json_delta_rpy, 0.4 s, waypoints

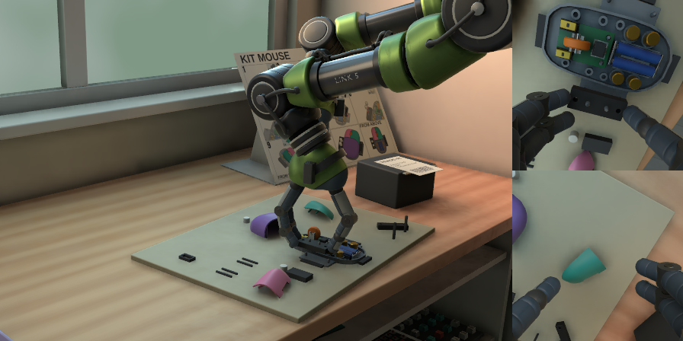R 531 -2 92, 0 0 -100, 52 -86 0, 71, tips 0 -44 146, 12 43 146, -12 43 147. L 398 204 47, 0 0 -100, -98 -18 0, 47, tips 0 33 145, 12 -33 147, -12 -29 146. Base. Camera -137 1069 457, 58 -77 -29, -79 -61 3

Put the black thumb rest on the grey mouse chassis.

{"right": {"position": {"x": 0.7, "y": 0.2, "z": -0.9}, "thumb": {"thumb_x": 0.0, "thumb_y": -0.1, "thumb_z": -0.3}, "index": {"index_x": 0.0, "index_y": 0.4, "index_z": 0.0}, "middle": {"middle_x": 0.0, "middle_y": 0.4, "middle_z": 0.0}}, "left": {"position": {"x": -4.0, "y": -1.4, "z": -3.3}, "rotation": {"roll": 0.1, "pitch": 0.3, "yaw": -0.6}, "grip": 0.25, "thumb": {"thumb_x": 0.0, "thumb_y": -3.9, "thumb_z": -0.5}, "index": {"index_x": 0.0, "index_y": 5.1, "index_z": -0.7}, "middle": {"middle_x": 0.0, "middle_y": 0.5, "middle_z": 0.2}}, "base": {"forward": -0.1, "left": 0.1, "turn_left": 0.0}}
